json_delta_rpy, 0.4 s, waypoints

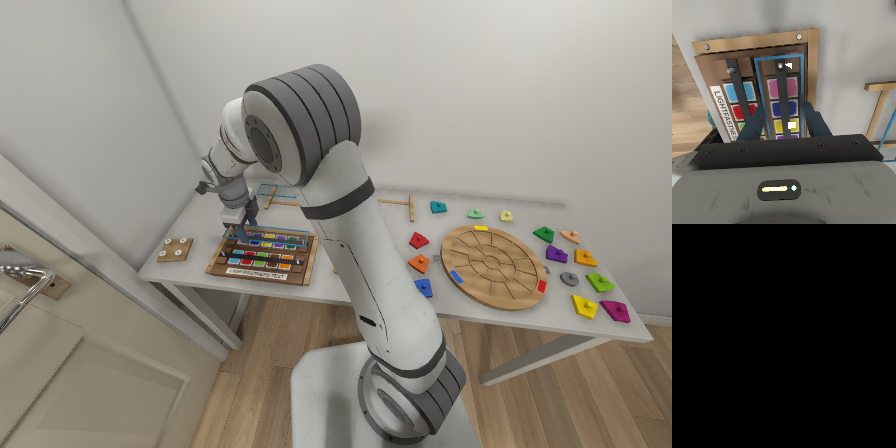R 498 317 882, 1 1 -100, 96 -28 1, 55. Base. Camera 1 138 1444, 65 -10 -75, -15 -99 0

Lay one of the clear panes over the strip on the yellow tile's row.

{"arm": {"position": {"x": 0.7, "y": 0.4, "z": -4.9}, "grip": 0.42}}
